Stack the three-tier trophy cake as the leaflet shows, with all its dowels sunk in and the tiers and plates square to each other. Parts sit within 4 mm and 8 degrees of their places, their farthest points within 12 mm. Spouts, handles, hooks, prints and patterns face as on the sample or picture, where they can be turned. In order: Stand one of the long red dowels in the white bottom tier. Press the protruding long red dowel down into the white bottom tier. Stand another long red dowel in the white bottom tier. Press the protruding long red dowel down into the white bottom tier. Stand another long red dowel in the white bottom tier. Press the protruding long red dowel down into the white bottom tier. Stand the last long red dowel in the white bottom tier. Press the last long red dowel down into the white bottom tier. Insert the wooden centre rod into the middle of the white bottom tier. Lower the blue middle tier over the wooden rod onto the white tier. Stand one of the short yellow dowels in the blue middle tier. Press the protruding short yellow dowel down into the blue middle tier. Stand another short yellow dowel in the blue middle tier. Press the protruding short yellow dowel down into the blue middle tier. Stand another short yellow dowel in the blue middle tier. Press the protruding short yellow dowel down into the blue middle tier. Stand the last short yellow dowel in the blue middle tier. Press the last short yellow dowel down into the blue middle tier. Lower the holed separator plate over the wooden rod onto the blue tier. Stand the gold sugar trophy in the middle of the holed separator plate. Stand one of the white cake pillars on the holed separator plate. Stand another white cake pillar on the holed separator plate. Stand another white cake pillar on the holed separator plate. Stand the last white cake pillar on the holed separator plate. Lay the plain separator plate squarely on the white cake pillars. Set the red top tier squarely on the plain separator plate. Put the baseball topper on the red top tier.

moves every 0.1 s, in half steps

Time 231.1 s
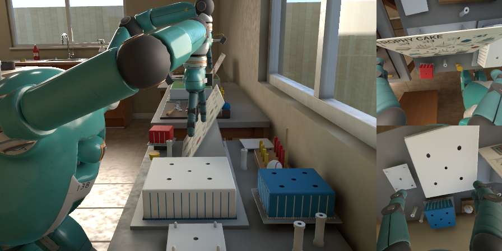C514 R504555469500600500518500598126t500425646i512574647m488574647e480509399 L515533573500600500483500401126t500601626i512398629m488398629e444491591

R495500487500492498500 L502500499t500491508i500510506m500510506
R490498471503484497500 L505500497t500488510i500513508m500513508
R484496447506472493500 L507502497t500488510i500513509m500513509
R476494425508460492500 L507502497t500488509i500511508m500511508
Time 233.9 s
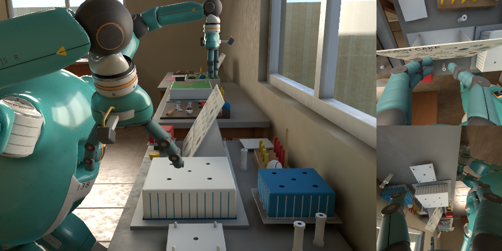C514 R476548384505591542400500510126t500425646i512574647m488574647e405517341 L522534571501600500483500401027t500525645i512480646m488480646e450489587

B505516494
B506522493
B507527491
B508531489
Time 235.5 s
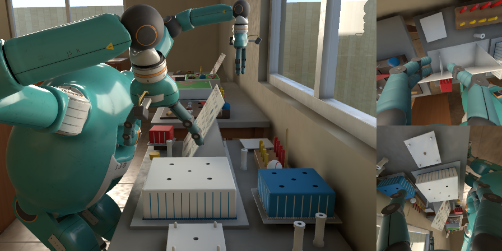C514 R486548415509591541402500520126t500425646i512574647m488574647e410517380 L551535596500600499473499404030t500524646i512477647m488477647e481489619

hold
hold
hold
hold
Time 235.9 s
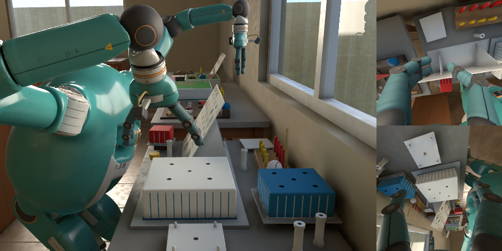C514 R486548415509591541402500520126t500425646i512574647m488574647e410517380 L551534596500600500473500404030t500524646i512477647m488477647e481489619

L500500500
L500500504500496500500
L501502512498490498500
L502504518496486498500
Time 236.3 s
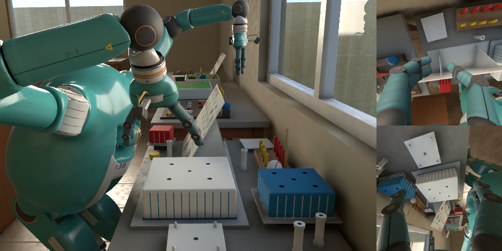C514 R486548415509591541402500520126t500425646i512574647m488574647e410517380 L551535597501600499477499403030t500524646i512477647m488477647e481490620

L501506522496482498500
L501508524496478498500
L501512528494474497500
L502516531492472497500e492524529
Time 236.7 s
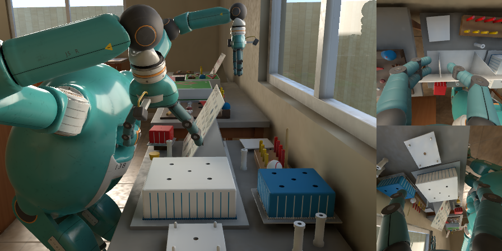C514 R486548415509591541402500520126t500425646i512574647m488574647e410517380 L551537603504600495495495400030t500524646i512477647m488477647e479492624

L504518531492468497500e494530532
L504524531490464499500e496532530
L507530527490464501500e498534530
L509534523490462501500e501536528
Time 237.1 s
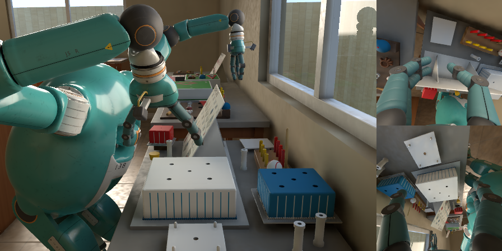C514 R486548415509591541402500520126t500425646i512574647m488574647e410517380 L553543609506599489521488403030t500524646i512477647m488477647e478500631

L512538518490460503500e505538527
L513542510487460505500e509542525
L516546502487460505500e513544522
L519548492489460507500e520546517
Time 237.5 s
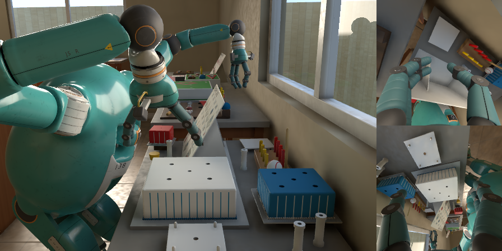C514 R486548415509591541402500520126t500425646i512574647m488574647e410517380 L556552610508598482550480416030t500524646i512477647m488477647e480509637

L522548483489460511500e527546511
L523550473488458513500e534542506
L522550464488456515500e534538502
L522546454490456517500
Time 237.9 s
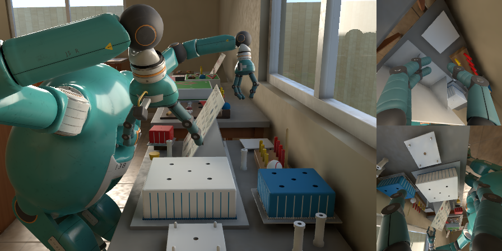C514 R486548415509591541402500520126t500425646i512574647m488574647e410517380 L561563603504597475576480438030t500524646i512477647m488477647e486518638

L523542446494454519500
L521540442495452522500e544526483
L520534438497452522500e543514479
L518528432501450522500e548506472
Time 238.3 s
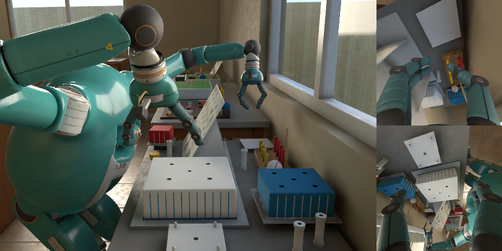C514 R486548415509591541402500520126t500425646i512574647m488574647e410517380 L565571589498596473594493468030t500524646i512477647m488477647e496524635

L516524433506454521500e546504469
L514516437508456517500e540496469
L511510441508458515500e538490466
L511504445510460513500e534488466
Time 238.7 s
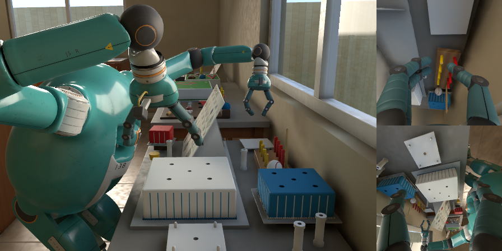C514 R486548415509591541402500520126t500425646i512574647m488574647e410517380 L568574576494597478600506500030t500524646i512477647m488477647e506523628

L510500449513460510500e533482464
L508496455515462506500e526476465
L507492461514464504500e522474466
L506490466514466502500e520476468
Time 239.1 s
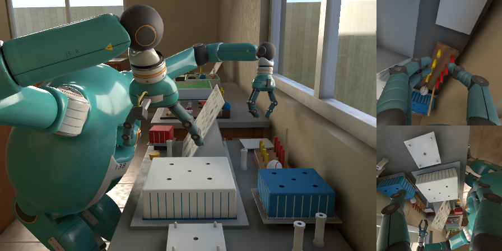C514 R486548415509591541402500520126t500425646i512574647m488574647e410517380 L570572566495599487595509529030t500524646i512477647m488477647e512519620

L505490472514468502500e516474470
L505488478512472499500e511472473
L506486483510476497500e507474477
L504488484510478497500e504478480
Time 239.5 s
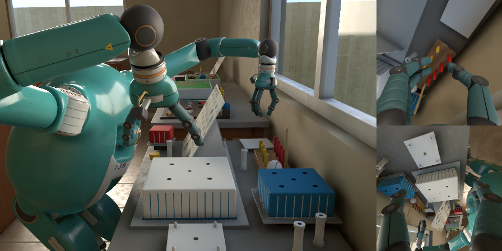C514 R486548415509591541402500520126t500425646i512574647m488574647e410517380 L571570562498600495588504548030t500524646i512477647m488477647e514513614

L503490488508480497500e504484484
L503490492506486497500e501486488
L502494496504490498500e501488490
L500496496502494498500
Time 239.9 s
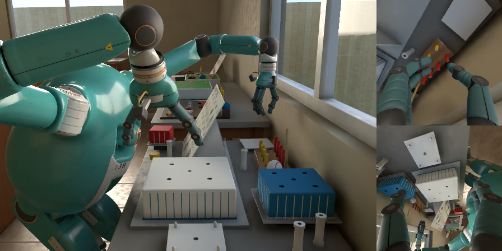C514 R486548415509591541402500520126t500425646i512574647m488574647e410517380 L572568561500600499582500557030t500524646i512477647m488477647e515510611

L500498498
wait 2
L502502500
L508512499
L514526498
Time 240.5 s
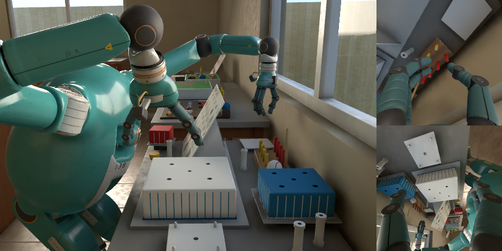C514 R486548415509591541402500520126t500425646i512574647m488574647e410517380 L572569560501600500582500557030t500524646i512477647m488477647e515510611

L527546497
L536562498
L540564499
L536558498
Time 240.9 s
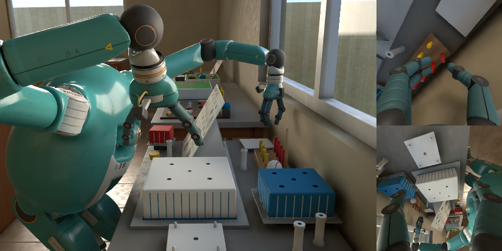C514 R486548415509591541402500520126t500425646i512574647m488574647e410517380 L579581560500600500582500557030t500524646i512477647m488477647e520514606

L527542497
L516526498502502498500
L506512499
L500504500500500500500
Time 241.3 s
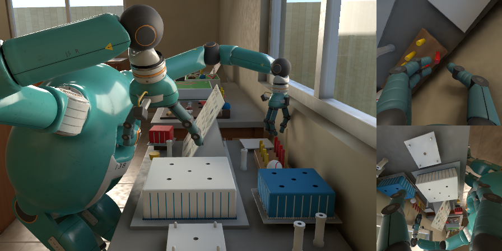C514 R486548415509591541402500520126t500425646i512574647m488574647e410517380 L583587559501600501583499556030t500524646i512477647m488477647e523517603

hold
hold
L500510500t500495500i500504500m500504500
L500520498i500505500m500505500
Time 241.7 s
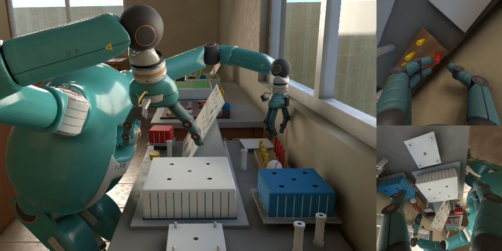C514 R486548415509591541402500520126t500425646i512574647m488574647e410517380 L583588559500600500582500557029t500523646i512477647m488477647e523517603

L500528498t500495500i500505500m500505500
L500530500t500495500i500505500m500505500
L498526500t500495500i500505500m500505500
L500520500t500495500i500505500m500505500
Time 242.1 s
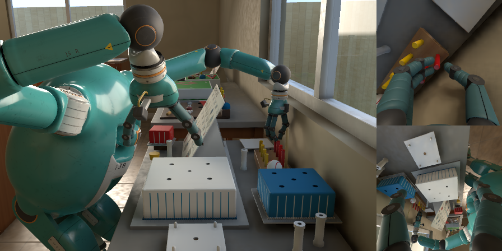C514 R486548415509591541402500520126t500425646i512574647m488574647e410517380 L583594559500600500582500557016t500517646i512483647m488483647e524520603

L500512500t500495500i500505500m500505500
Lt500495500i500505500m500505500
Lt500495500i500505500m500505500
Lt500495500i500505500m500505500
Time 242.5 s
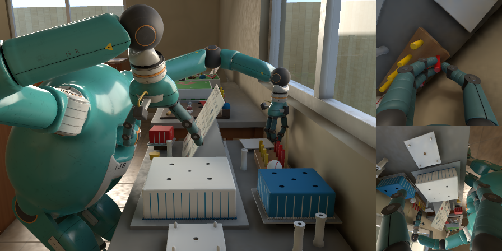C514 R486548415509591541402500520126t500425646i512574647m488574647e410517380 L583596559500600500582500557005t500511646i512489647m488489647e524520603

Lt500499500i500505500m500505500
Lt500498499i500502499m500501499
Lt500495497i500503498m500503498
L500498500t500490495i500505497m500505497
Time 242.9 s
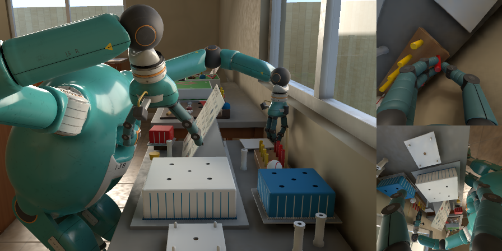C514 R486548415509591541402500520126t500425646i512574647m488574647e410517380 L583595559500600500582500557003t500510646i512490647m488490647e524520603

L500486500i500506497m500506497e496486498
L500470500
L500454498
L498444498i500506498
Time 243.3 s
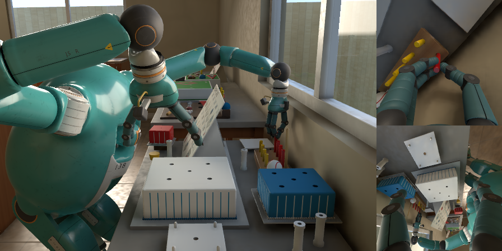C514 R486548415509591541402500520126t500425646i512574647m488574647e410517380 L583589559500600500582500557000t500509645i512491646m488492646e523517603

L496428485
L491414471
L486412452
L481418437
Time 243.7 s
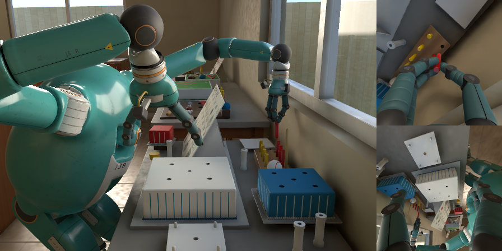C514 R486548415509591541402500520126t500425646i512574647m488574647e410517380 L581572553501600500582499557000t500508645i512491646m488492646e522511600

L480420429
L480422429
L477424427e500462448
L471430426e496462447
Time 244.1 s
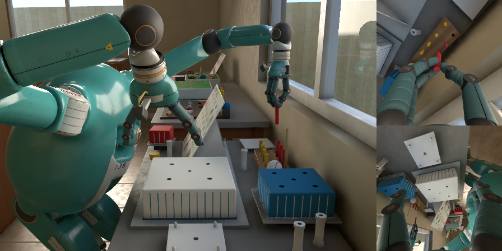C514 R486548415509591541402500520126t500425646i512574647m488574647e410517380 L577555538501600500582499557000t500508645i512491646m488492646e523504590

L459444422e496468453
L447460421e495474459
L437476422e492474467
L427494423
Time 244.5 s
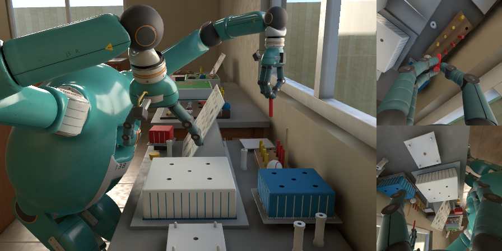C514 R486548415509591541402500520126t500425646i512574647m488574647e410517380 L565546520501600501582499557000t500508645i512491646m488492646e521497581

L422506426
L420514430
L419518434
L417524438
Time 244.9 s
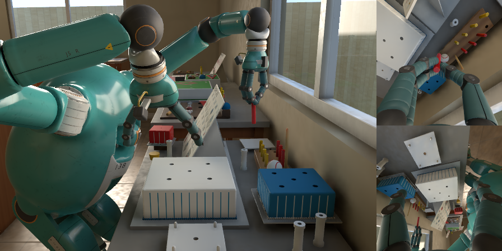C514 R486548415509591541402500520126t500425646i512574647m488574647e410517380 L548548505501600500582499557000t500508645i512491646m488492646e520494575

L417528440
L417530440e505504462
L417530440e505506456
L416532441
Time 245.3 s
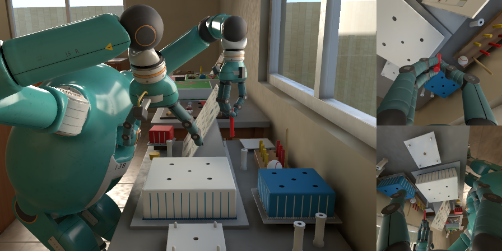C514 R486548415509591541402500520126t500425646i512574647m488574647e410517380 L529555492501600500582499557000t500508645i512491646m488492646e520494567

L416530442
L416530442
L416530442502500500500
L417530440
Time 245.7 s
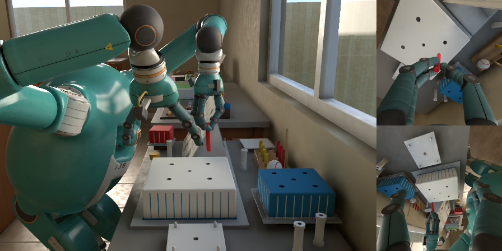C514 R486548415509591541402500520126t500425646i512574647m488574647e410517380 L510562479501600501582499557000t500508645i512491646m488492646e518493553

L417530440
L418528442
L428526449
L441522459
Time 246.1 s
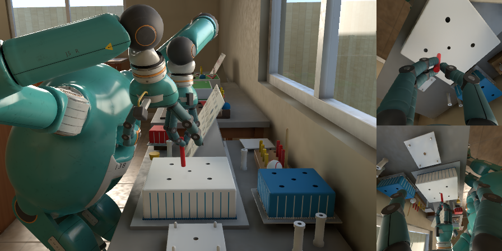C514 R486548415509591541402500520126t500425646i512574647m488574647e410517380 L493568467501600501582499557000t500508645i512491646m488492646e512493537

L457514471
L474508481
L487504490
hold
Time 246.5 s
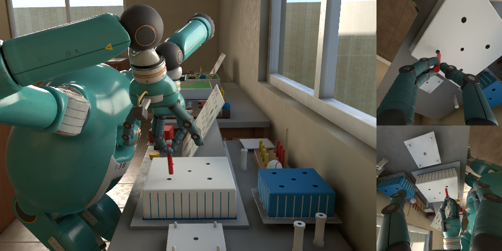C514 R486548415509591541402500520126t500425646i512574647m488574647e410517380 L486570462501600501582499557000t500508645i512491646m488492646e509493531

hold
hold
L502506502498500504500
L502512504495500505500
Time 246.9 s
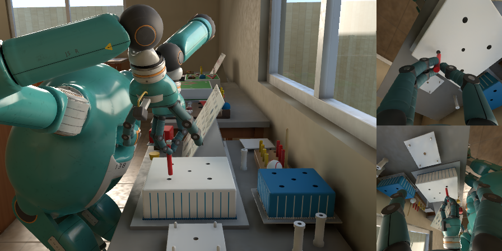C514 R486548415509591541402500520126t500425646i512574647m488574647e410517380 L486571462499600500582501557000t500508645i512491646m488492646e510494532

L501512506495500507500
L499510506497500506500
L498510502
L500510500
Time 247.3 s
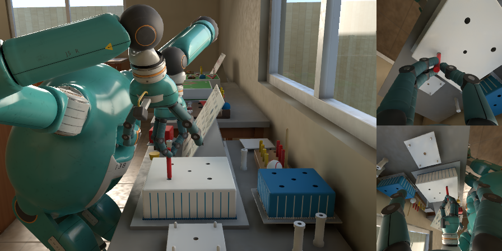C514 R486548415509591541402500520126t500425646i512574647m488574647e410517380 L486573463496600498582505557000t500508645i512491646m488492646e512496534

L500510500
L500512500
L500514500
L500518500
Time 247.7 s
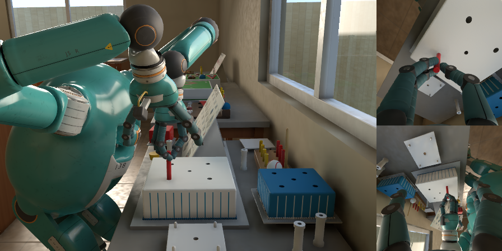C514 R486548415509591541402500520126t500425646i512574647m488574647e410517380 L486576463496600498582505557000t500508644i512491646m488492646e513497533

L500524500
L500528502
L500526502
L500522500
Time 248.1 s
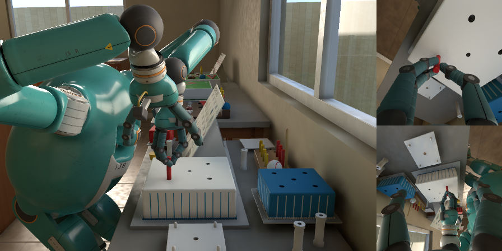C514 R486548415509591541402500520126t500425646i512574647m488574647e410517380 L486580463496600498582505557000t500508644i512491646m488492646e513498532

L500516500
hold
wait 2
L502506500t500495498i500504498m500503499
L502510500t500504500i500497499m500496500
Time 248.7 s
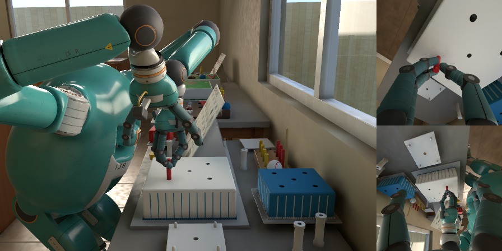C514 R486548415509591541402500520126t500425646i512574647m488574647e410517380 L486581463496600497582505557000t500508644i512491646m488492646e514499532

Lt500513501i500489500m500488501
L500508500t500516501i500486501m500486501
L500492500t500513501i500486501m500486501
L500472500i500493501m500493501
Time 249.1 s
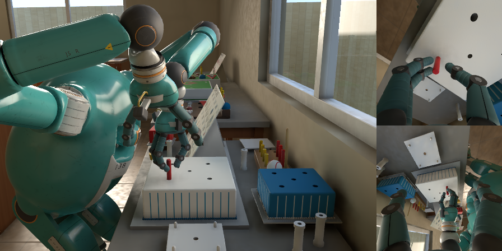C514 R486548415509591541402500520126t500425646i512574647m488574647e410517380 L486582463496600498582505557026t500522645i512479646m488479646e514499532

L498454498500500502500m500497500
L491448495498500504500
L480462485493500505500
L470482478491500507500i500501500
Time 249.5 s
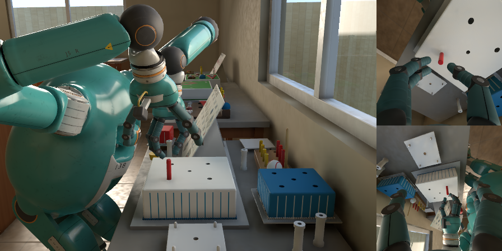C514 R486548415509591541402500520126t500425646i512574647m488574647e410517380 L483572462493600495582508557031t500525645i512476647m488476646e512496533

L478502483495500505500
L489516493498500504500
L496520498
L500520502
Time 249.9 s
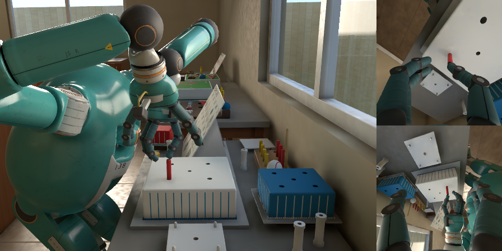C514 R486548415509591541402500520126t500425646i512574647m488574647e410517380 L480574459490599493582512556030t500524645i512477647m488476646e512497532

L502522502
L502530502e501506494
L500536500
L500538500t500502501
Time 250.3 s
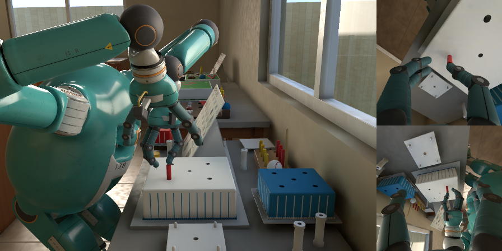C514 R486548415509591541402500520126t500425646i512574647m488574647e410517380 L480579459491599493582512556029t500523645i512477647m488476646e513498531

L500542500t500502502
L500542500t500503502
L500536500
L500532502
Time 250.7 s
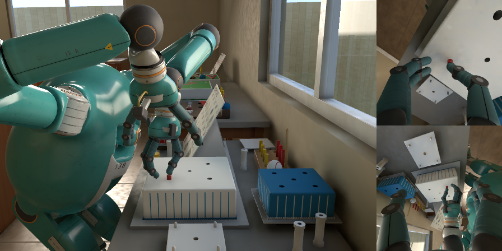C514 R486548415509591541402500520126t500425646i512574647m488574647e410517380 L480586459491599493582512556030t500523646i512477647m488476646e513501529

L500526502t500503501
L500522500
L502516500
Lt500504501
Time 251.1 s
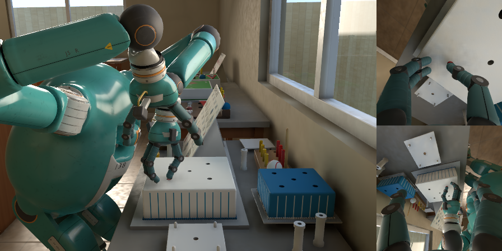C514 R486548415509591541402500520126t500425646i512574647m488574647e410517380 L480589459491599493582512557029t500523645i512477647m488476646e514503528

hold
Lt500505502
L500510500
L500498500t500506502
L500482500t500506502
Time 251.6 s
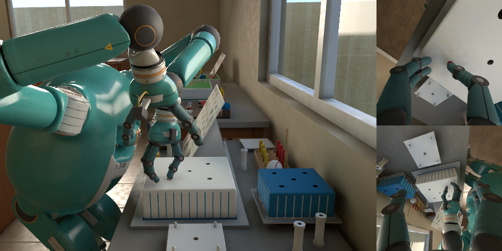C514 R486548415509591541402500520126t500425646i512574647m488574647e410517380 L480588459491599493582512556032t500526646i512477647m488476646e513502528

L504456502
L513440506t500498500
L542444517t500497499
L571460529502500498500t500496499
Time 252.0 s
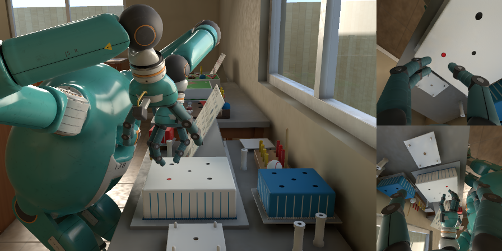C514 R486548415509591541402500520126t500425646i512574647m488574647e410517380 L487577462491599493582512556032t500526646i512477647m488476646e515499534

L592480535t500498499
L600494538502500498500
L600500542
L597502544502500496500
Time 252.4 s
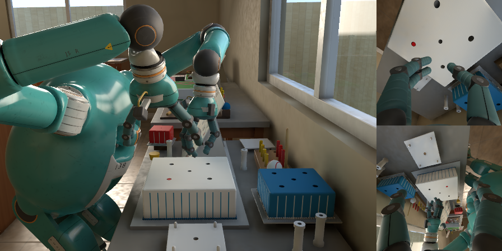C514 R486548415509591541402500520126t500425646i512574647m488574647e410517380 L508575470492599494582510557030t500524646i512477647m488476646e521501546

L595502548
L592500552
L590500557502500498500
L587502563502500496500
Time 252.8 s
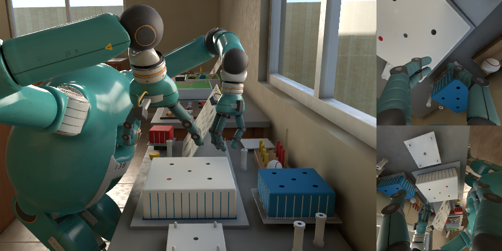C514 R486548415509591541402500520126t500425646i512574647m488574647e410517380 L528575482494600495582508557030t500524646i512477647m488476646e526504558

L585500567
L580500568502500496500e506508553
L578502570e502506551
L576504574e502508551
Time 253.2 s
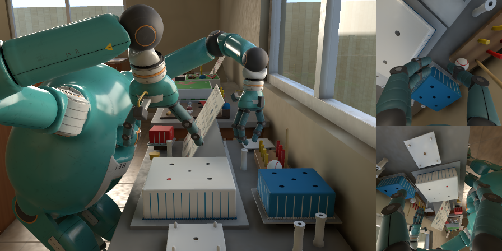C514 R486548415509591541402500520126t500425646i512574647m488574647e410517380 L546575497496600496582506557030t500524646i512477647m488476646e527506570

L575508576502500496500
L571512577
L567514581
L564518584500500498500
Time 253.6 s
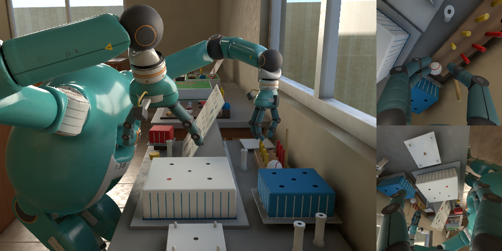C514 R486548415509591541402500520126t500425646i512574647m488574647e410517380 L562578515497600497582504557030t500524646i512477647m488476646e528510581

L560522586502500496500
L558524588502500496500
L552526587502500496500
L548528586e493514537
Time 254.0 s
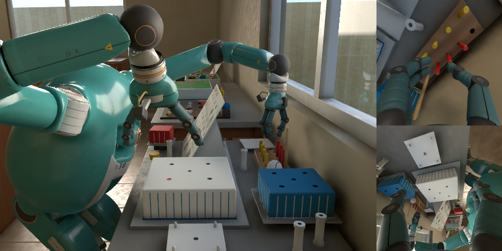C514 R486548415509591541402500520126t500425646i512574647m488574647e410517380 L574583534499600499582501557030t500524646i512477647m488476646e527515591

L543526578
L536522565500500498500
L525516545
L515510528502500498500
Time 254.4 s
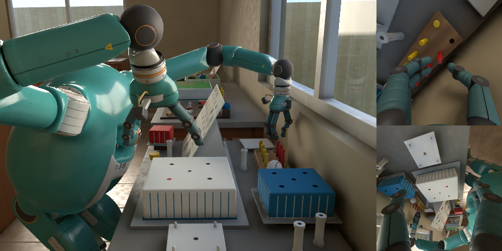C514 R486548415509591541402500520126t500425646i512574647m488574647e410517380 L582587547500600499582501557030t500524646i512477647m488476646e526518597

L506504513
hold
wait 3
L500500498
hold
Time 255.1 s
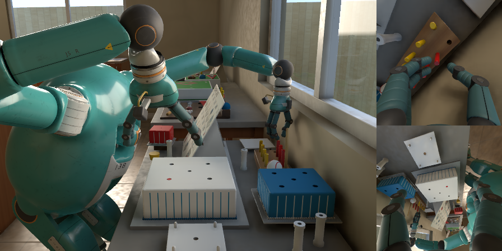C514 R486548415509591541402500520126t500425646i512574647m488574647e410517380 L582588547500600500583500557030t500524646i512477647m488476646e526518597

L500500498
hold
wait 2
L500510498t500495500i500506500m500505500
L500520496
